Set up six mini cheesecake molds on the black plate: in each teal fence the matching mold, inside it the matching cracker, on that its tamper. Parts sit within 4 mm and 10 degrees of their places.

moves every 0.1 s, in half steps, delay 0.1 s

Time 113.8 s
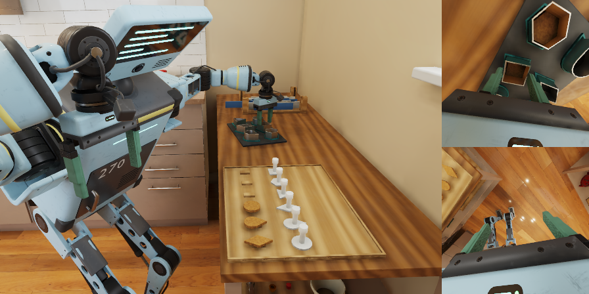C523 R447569368501600500450500414110e387544330 L550629604500600500415500448052e474570595

L500470494
L496450478
L492438458
L488442432
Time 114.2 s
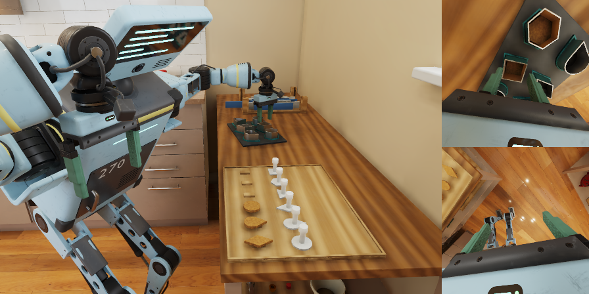C523 R447569369501600500450500414110e387544330 L550621601500600500415500448052e472569596

L484458410500500500516e493504503
L479476398
L480488394
L480498394498500501500
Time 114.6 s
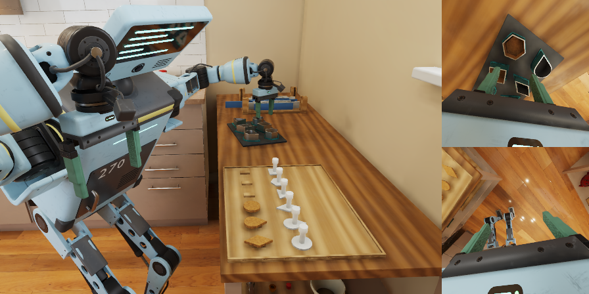C523 R447569368501600500450500414110e387544330 L546613584500600501415501448068e471569596

L479502392
L479500392
L478500390e532508489
L479502392e538512487
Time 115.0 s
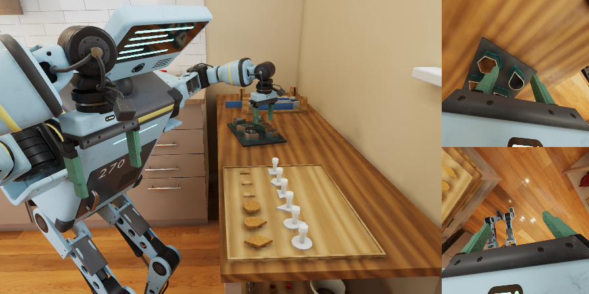C523 R447569368501600500450500414110e387544330 L542612561500600501415501448068e473569595

L479502392e547510482
L479500392498502501500e553510477
L479500392
L479500392
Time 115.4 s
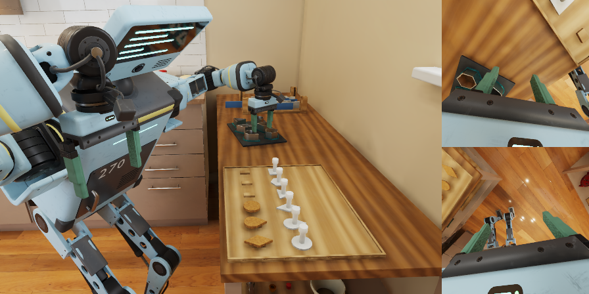C523 R447569368501600500450500414110e387544330 L537613538500600501414500448068e483571592

L479500392
L479500392
L480500394
L479502392e576510431
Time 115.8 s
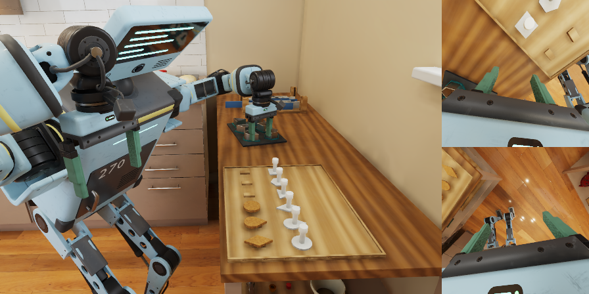C523 R447569368501600500450500414110e387544330 L532612515500600501414500449068e498574582

L478500395
L477500393497500499500
L479502392
L479500392e560508401
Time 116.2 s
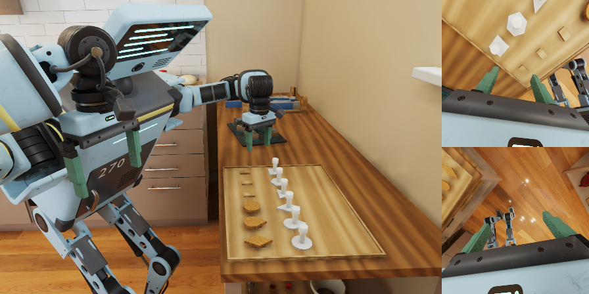C523 R447569368501600500450500414110e387544330 L527612492500600500414500449068e514577566

L480500394e552502398
L478500395500502500500e543496397
L478504395e534484396
L478514395e527484404
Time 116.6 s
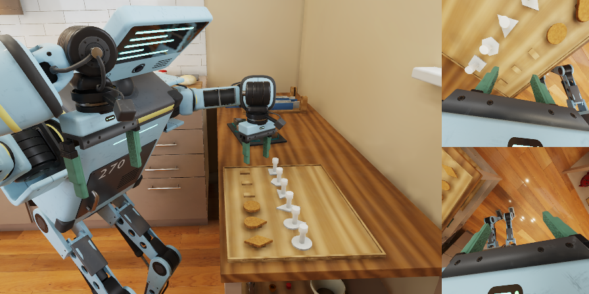C523 R447569368501600500450500414110e387544330 L523613469500600501414500449068e526578543

L479524398
L484534410
L486542426
L490536452
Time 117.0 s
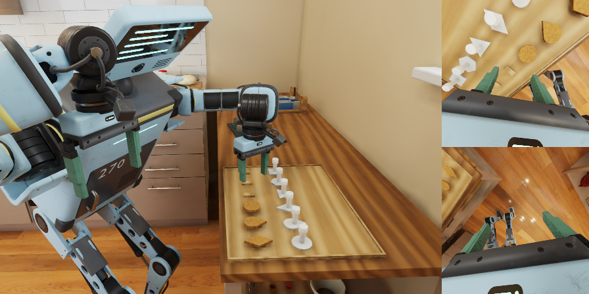C523 R447569368501600500450500414110e387544330 L518617447500600501414500449068e530577522

L494524474
L498514490
hold
hold
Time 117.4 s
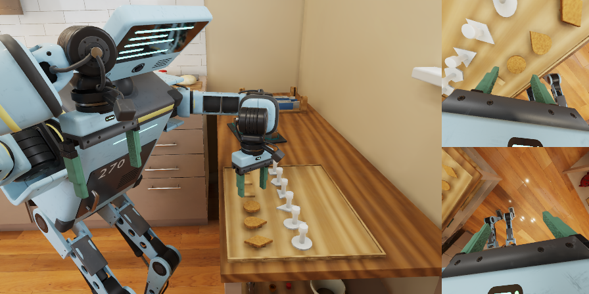C523 R447569368501600500450500414110e387544330 L517623440500600501414500449068e531580515

L500500500
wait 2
L499512498500500500497
L499526496
L499542498500500500497
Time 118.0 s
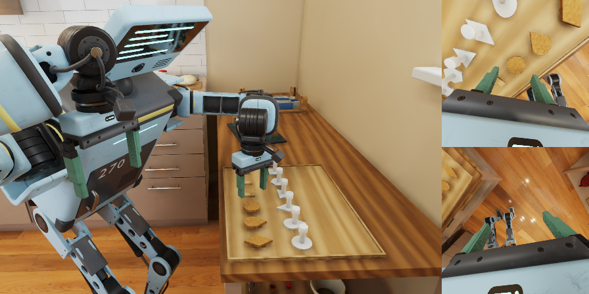C523 R447569368501600500450500414110e387544330 L517624440500600500414500449064e530580515

L502552499
L500546500
L500532500
L500514500
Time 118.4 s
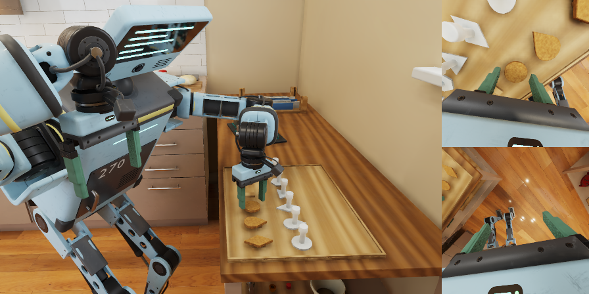C523 R447569368501600500450500414110e387544330 L517634440500600500414500449061e530585515

hold
hold
L500500500500500500497
hold
L500500500500500500496
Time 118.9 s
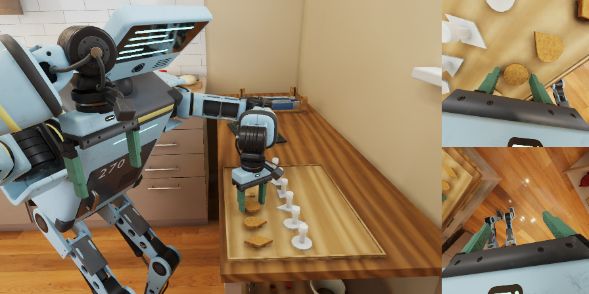C523 R447569368501600500450500414110e387544330 L517636439500600500414500449061e530586516

hold
L500500500500500500497
hold
L500500500500500500497
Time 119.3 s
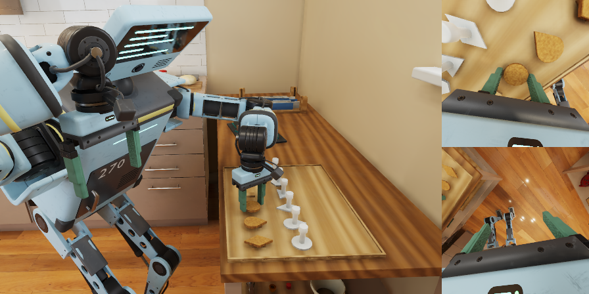C523 R447569368501600500450500414110e387544330 L517636439500600500414500449054e530586516

hold
L500500500500500500497
hold
hold
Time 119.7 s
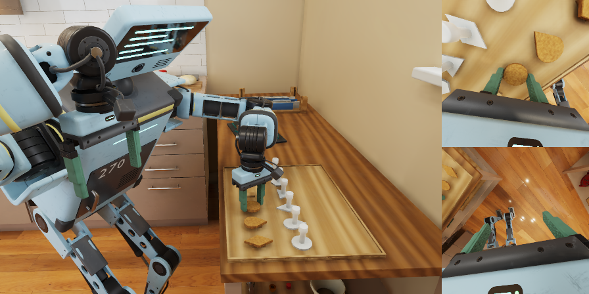C523 R447569368501600500450500414110e387544330 L517636439500600500414500449048e530586516

hold
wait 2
L500500500500500500497
L500500500500500500496
L500500500500500500509
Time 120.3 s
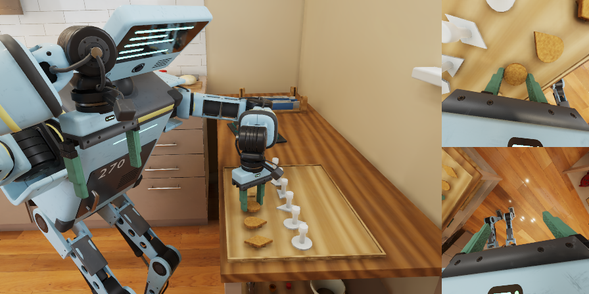C523 R447569368501600500450500414110e387544330 L517636439500600500414500449046e530586516

L500500500500500500497
hold
hold
hold
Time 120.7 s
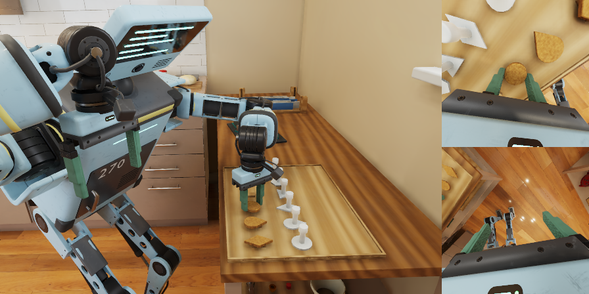C523 R447569368501600500450500414110e387544330 L517636440500600500414500449044e530586516

hold
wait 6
L500486500
L501468502
L501442508
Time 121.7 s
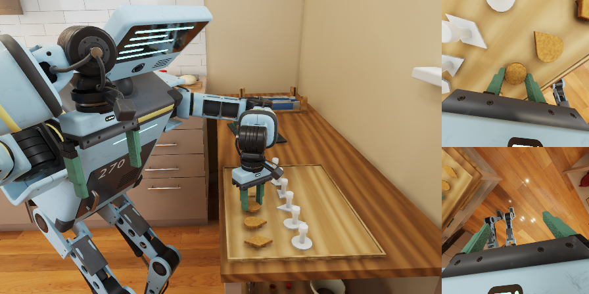C523 R447569368501600500450500414110e387544330 L517634440500600500414500449043e530585516

L504422520
L505418545500496500500e502454544
L509426572500494500500
L512446590500492500500
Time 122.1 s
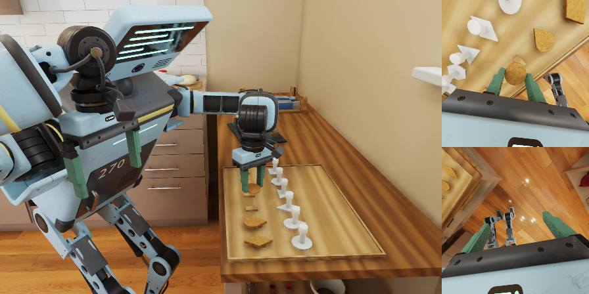C523 R447569368501600500450501414110e387544330 L517620445500600500414500448043e531578520

L512468603501492502500
L513484609501488502500
L513494609501486502500
L513500611500486500500
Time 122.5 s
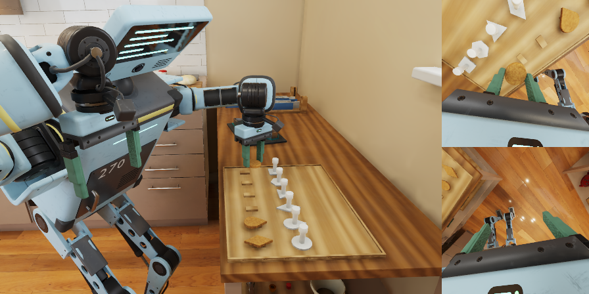C523 R447569368501600500450501414110e387544330 L520611466500600499418500443043e527575541

L515502610502484499500
L515500608503484501500
L513500609501484502500
L513500611500484500500
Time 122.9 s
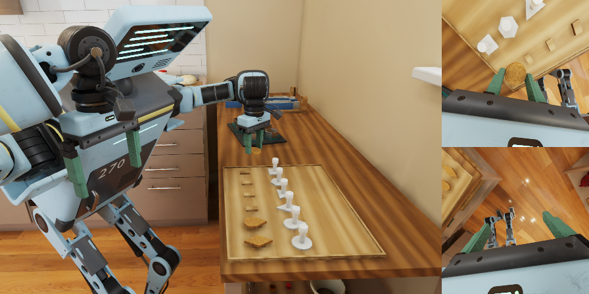C523 R447569368501600500450501414110e387544330 L523611490500600500425500433043e515575564

L513500611502484499500
L513500611502482499500
L513500609500482500500
L513498609500484500500
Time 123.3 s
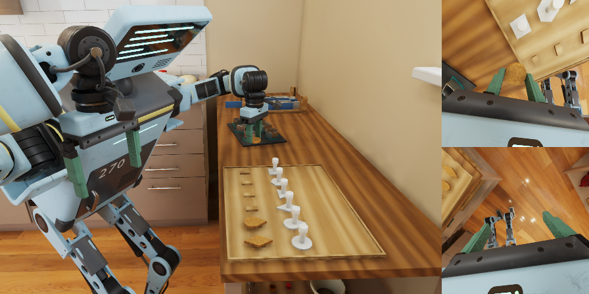C523 R447569368501600500450501414110e387544330 L526612513500600500434500425043e497573583

L513498609503484501500e421496544
L515500610502484499500e425500534
L515502610500484500500e429500528
L512500611502484499500e435496521
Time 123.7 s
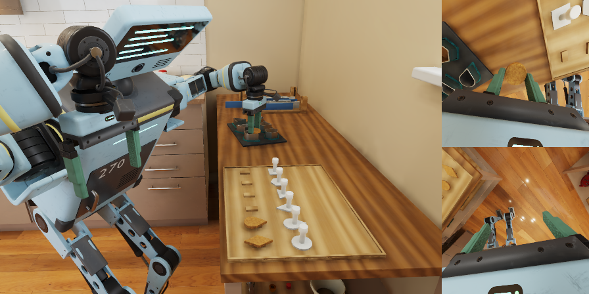C523 R447569368501600500450501414110e387544330 L529611537500600500444500417043e478572594

L512498611502484499500e444494516
L513500609502484499500e451500513
L513502611500482500500
L513500609500482500500
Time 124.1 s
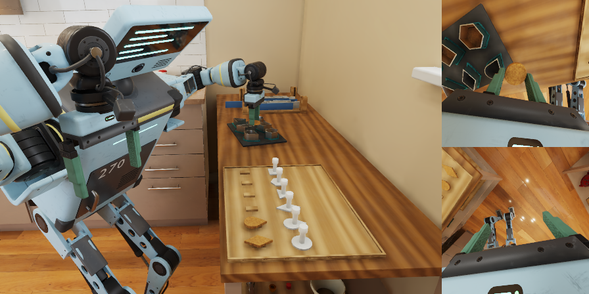C523 R447569368501600500450501414110e387544330 L532611561500600500455500411043e465571598

L513500609502484499500
L513500609502486499500e490500502
L513500609503486501500e498504501
L515500608502488499500e508498499
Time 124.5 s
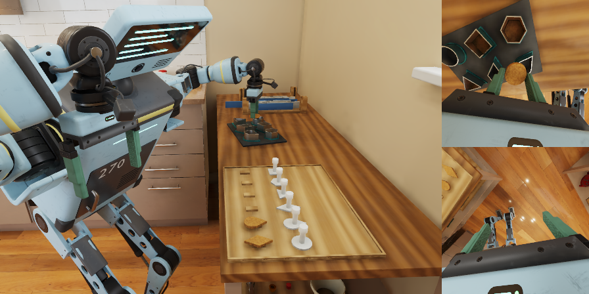C523 R447569368501600500450501414110e387544330 L535612585500600499466499406043e460571599

L515500608502490499500e512494497
L513502609502492499500e520498496
L513506609502494499500e533500496
L514512600e538502494
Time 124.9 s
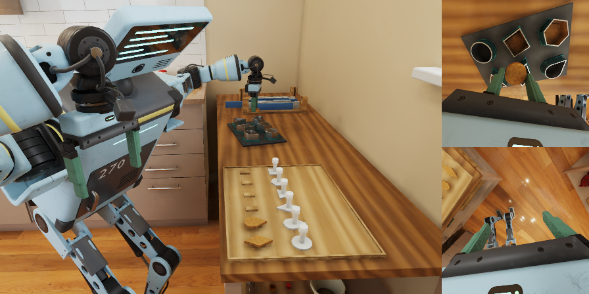C523 R447569368501600500450501414110e387544330 L538612608500600499474499404043e462570598

L512516585
L509516561503500501500
L507512534
L506508515
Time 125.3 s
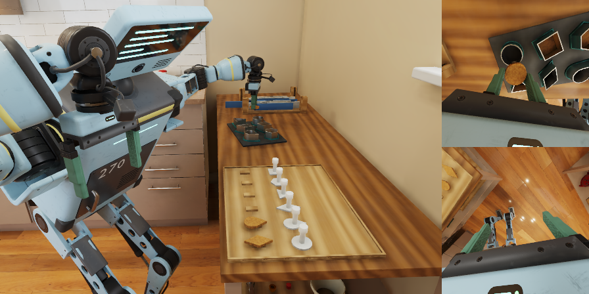C523 R447569369501600500450500414110e387544330 L540615627500600499475499403043e470570596

L502508506
L501506502
L500504500
hold
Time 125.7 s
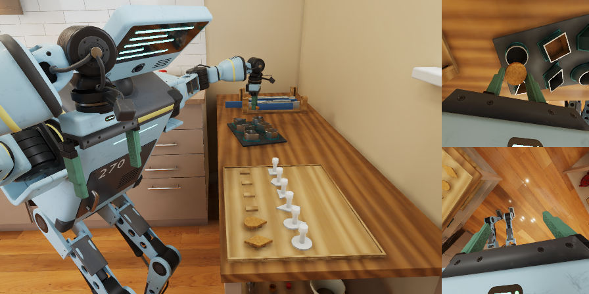C523 R447569368501600500450500414110e387544330 L540617629500600500475500403043e471571596

hold
hold
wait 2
L510508498
L518518497
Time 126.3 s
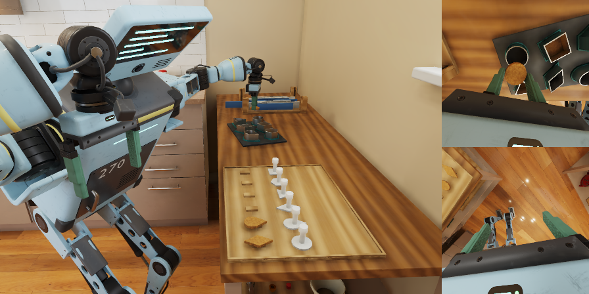C523 R447569368501600500450500414110e387544330 L541617629500600500475500403043e472571596

L524532495
L522540496
L512538497
L504530499
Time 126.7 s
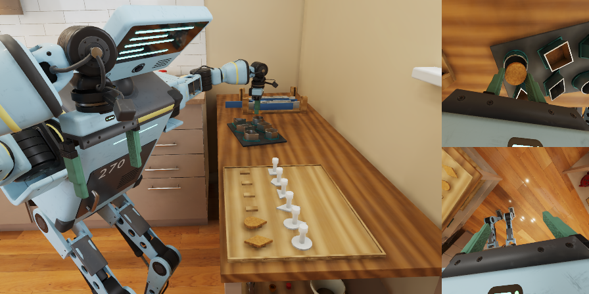C523 R447569368501600500450500414110e387544330 L545623628499600500475500403043e475572595

L500520500
L500514500
L500508500
hold
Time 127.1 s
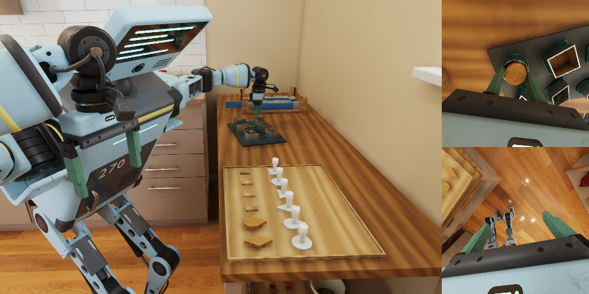C523 R447569368501600500450500414110e387544330 L545628628500600500475500403043e476572595

hold
L500500500500500500515
hold
hold
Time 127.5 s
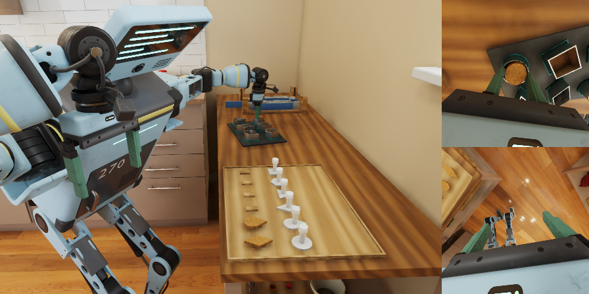C523 R447569368501600500450500414110e387544330 L545628628500600500475500403058e476572595

hold
hold
hold
hold
